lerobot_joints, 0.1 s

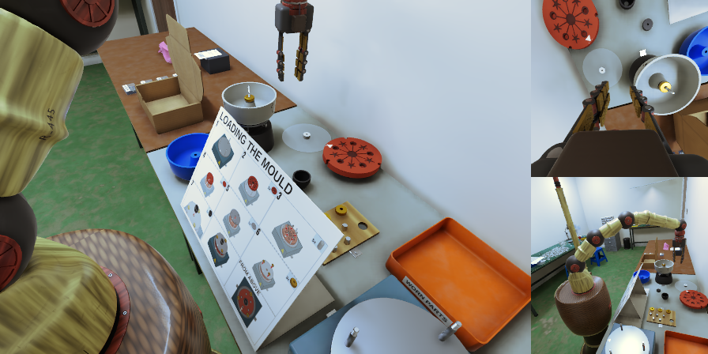R joints -23 50 11 50 0 69 139, 763 306 244, 0 0 -100, -90 44 0, 42. Torso joints 246. Base. Camera 141 -269 613, 49 54 -69, 74 -67 1
{"j1.pos": -22.7, "j2.pos": 49.7, "j3.pos": 11.0, "j4.pos": 50.3, "j5.pos": -0.2, "j6.pos": 68.8, "j7.pos": 138.8, "grip.pos": 32, "t1.pos": 246.2, "forward.pos": 0.0, "left.pos": 0.0, "turn_left.pos": 0.0}

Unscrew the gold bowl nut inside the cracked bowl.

{"j1.pos": -26.1, "j2.pos": 43.7, "j3.pos": 13.9, "j4.pos": 56.8, "j5.pos": 0.1, "j6.pos": 65.7, "j7.pos": 149.7, "grip.pos": 32, "t1.pos": 246.2, "forward.pos": 0.1, "left.pos": -0.1, "turn_left.pos": 0.0}
